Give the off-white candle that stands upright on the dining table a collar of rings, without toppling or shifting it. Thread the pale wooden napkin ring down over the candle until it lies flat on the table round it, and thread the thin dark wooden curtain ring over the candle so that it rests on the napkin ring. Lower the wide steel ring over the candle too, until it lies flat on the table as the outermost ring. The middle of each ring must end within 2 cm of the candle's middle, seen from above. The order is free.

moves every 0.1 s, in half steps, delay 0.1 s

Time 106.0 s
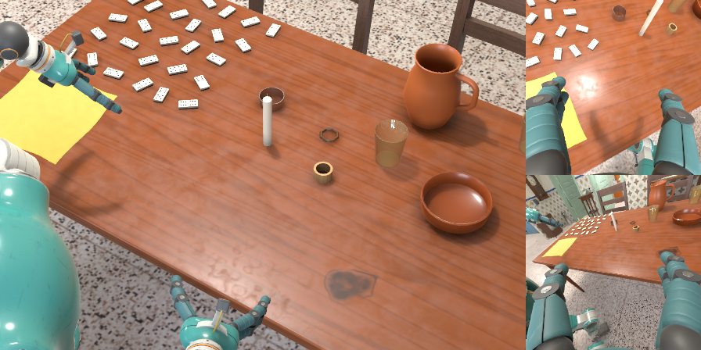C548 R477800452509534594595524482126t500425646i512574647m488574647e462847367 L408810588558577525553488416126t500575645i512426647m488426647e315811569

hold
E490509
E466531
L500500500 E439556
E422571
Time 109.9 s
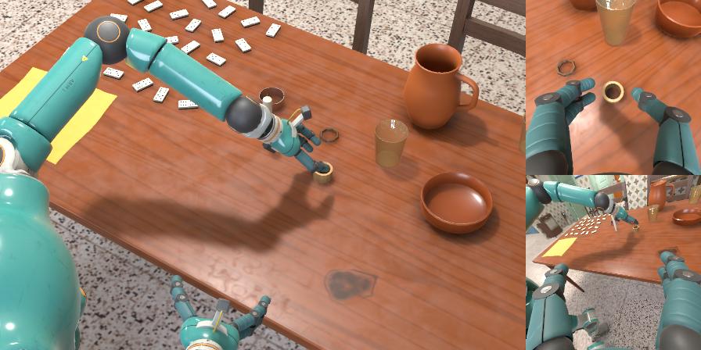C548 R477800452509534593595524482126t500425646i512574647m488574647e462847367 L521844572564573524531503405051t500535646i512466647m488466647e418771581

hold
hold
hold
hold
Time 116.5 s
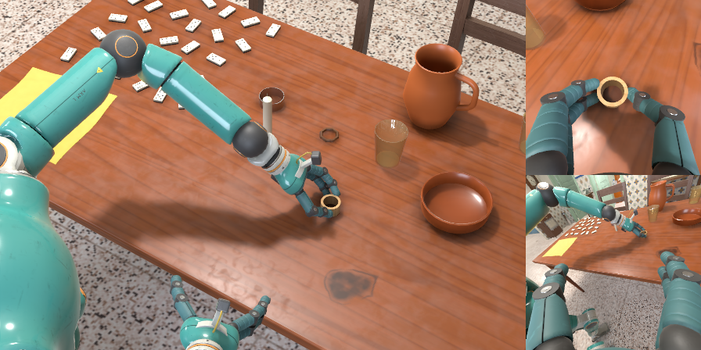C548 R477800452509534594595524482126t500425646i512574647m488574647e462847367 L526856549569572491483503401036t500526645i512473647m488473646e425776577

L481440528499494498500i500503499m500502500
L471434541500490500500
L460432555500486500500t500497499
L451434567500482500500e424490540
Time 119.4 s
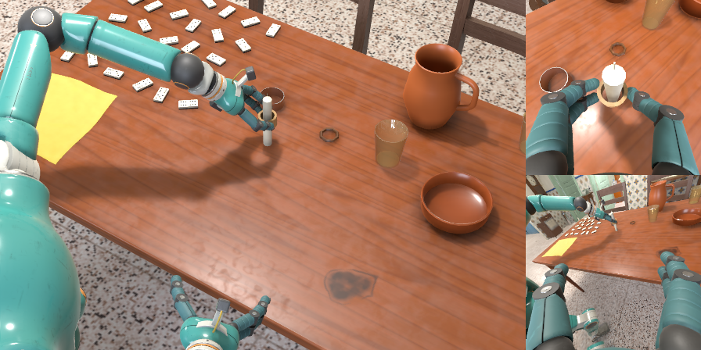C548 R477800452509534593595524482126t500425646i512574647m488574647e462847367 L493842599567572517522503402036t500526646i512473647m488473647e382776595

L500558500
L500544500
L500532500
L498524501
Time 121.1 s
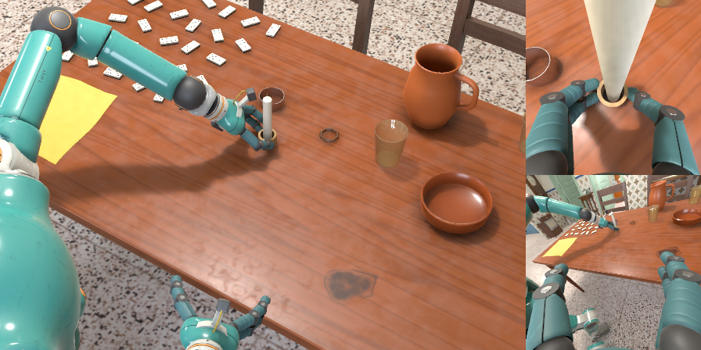C548 R477800452509534594595524482126t500425646i512574647m488574647e462847367 L493855599567572517522503403038t500527646i512472646m488472647e389775594

Lt500504500i500496500m500496500
Lt500504500i500498500m500498500
Lt500503500i500499500
Lt500502500
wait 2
L485488497t500508500i500492500m500492500
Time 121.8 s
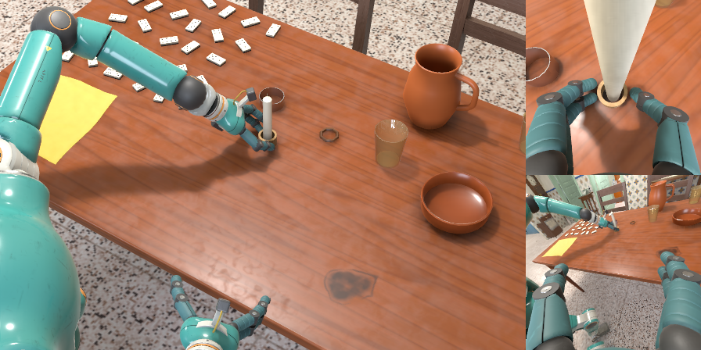C548 R477800452509534594595524482126t500425646i512574647m488574647e462847367 L493855599567572517522503403046t500532646i512469646m488469647e389775594

L467472493t500512500i500488500m500488500
L448458493
L435454493e409522508
L422456501502490499500e400524503
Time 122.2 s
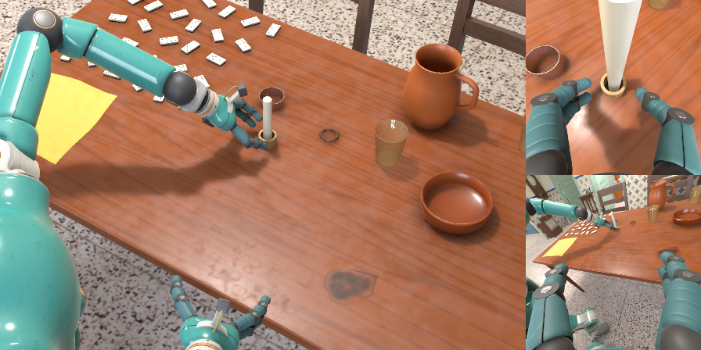C548 R477800452509534594595524482126t500425646i512574647m488574647e462847367 L487850598567572518522503403065t500542646i512460647m488460647e379778596

L409462511503480498500e399528496
L408468517503474495500e400534490
L411476523503474495500e405532484
L431482519502480496500
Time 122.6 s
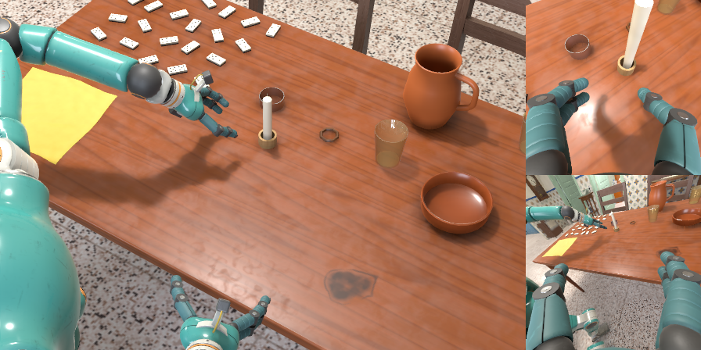C548 R477800452509534594595524482126t500425646i512574647m488574647e462847367 L469841600566570527534504406069t500544646i512458646m488457647e357784595

L453488515502486499500
L478496507500492500500
hold
hold
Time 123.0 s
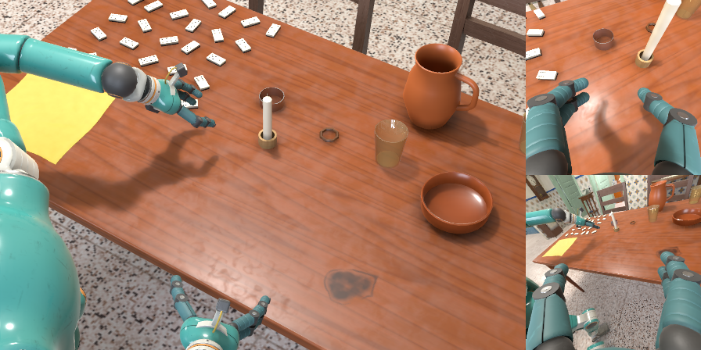C548 R477800452509534594595524482126t500425646i512574647m488574647e462847367 L457838603564568535544504411070t500544646i512457646m488457647e346788593

hold
L500500500
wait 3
Le498526501
Le494548502
Le498554501
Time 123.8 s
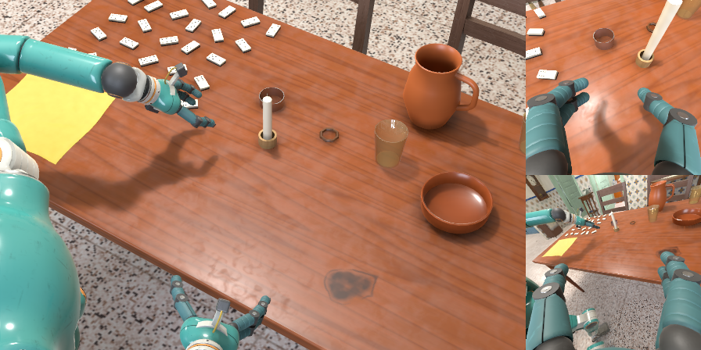C548 R477800452509534594595524482126t500425646i512574647m488574647e462847367 L458838603564568535544504411070t500544646i512457646m488457647e346790593

Le497550502
Le499554498
Le503556498
L500502500e505556496
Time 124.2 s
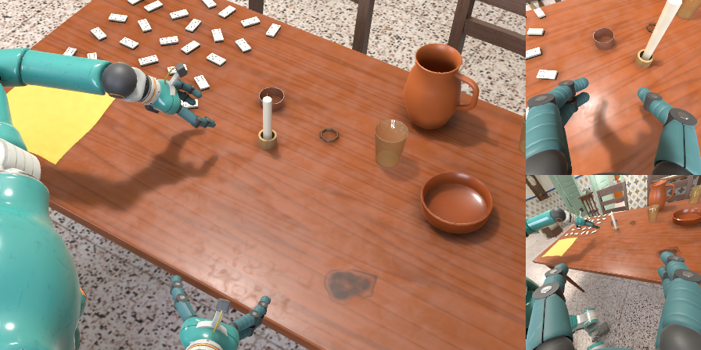C548 R477800452509534594595524482126t500425646i512574647m488574647e462847367 L458838603564568535545504411070t500544646i512457646m488457647e345801593

Le506558495
Le506548495
hold
hold
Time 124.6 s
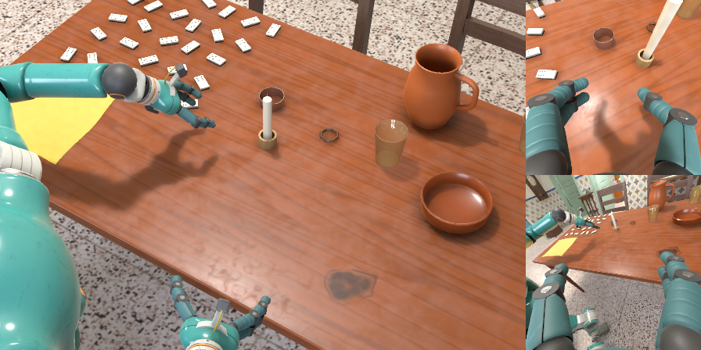C548 R477800453509534594595524482126t500425646i512574647m488574647e462848367 L458838603564568535545504411070t500544646i512457646m488457647e347813592

hold
L517504512500496500500
L537508524498492501500
L560512539497488502500
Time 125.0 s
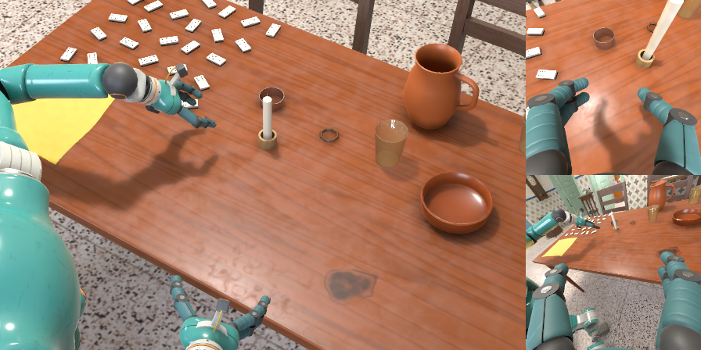C548 R477800452509534594595524482126t500425646i512574647m488574647e462847367 L459839604564568536546504411070t500544646i512457646m488457647e348813592

L577516551495486504500
L582516555495484504500
Re499500498 L581516553497484502500e593428518
L569514548498486501500e583428511
